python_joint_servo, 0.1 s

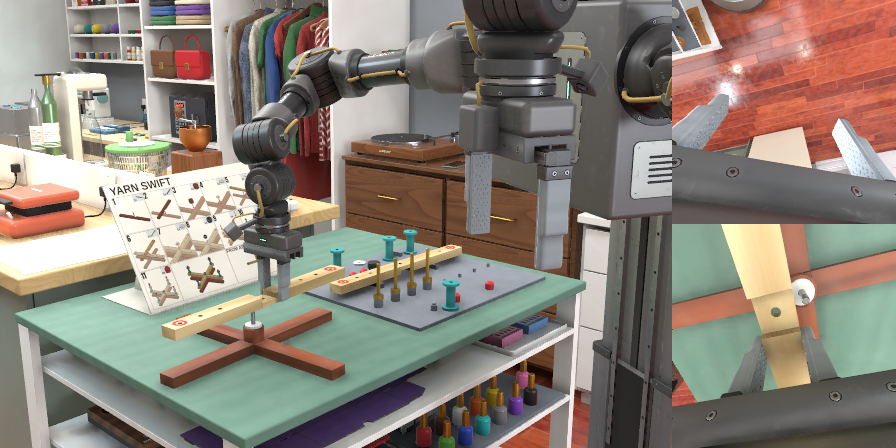R joints 82 58 -110 107 -66 -12 -76, 431 -408 113, 0 0 -100, 55 -84 0, 35. L joints -23 132 26 125 -64 29 150, 401 410 421, 0 0 -100, 0 100 0, 110. Torso joints 895. Base. Camera 744 1009 600, -29 -93 -24, -95 30 -1
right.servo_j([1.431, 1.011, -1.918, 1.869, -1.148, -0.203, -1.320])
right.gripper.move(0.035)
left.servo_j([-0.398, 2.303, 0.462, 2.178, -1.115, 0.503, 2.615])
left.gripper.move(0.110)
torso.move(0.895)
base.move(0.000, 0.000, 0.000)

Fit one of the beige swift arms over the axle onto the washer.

right.servo_j([1.432, 1.015, -1.917, 1.864, -1.146, -0.201, -1.329])
right.gripper.move(0.026)
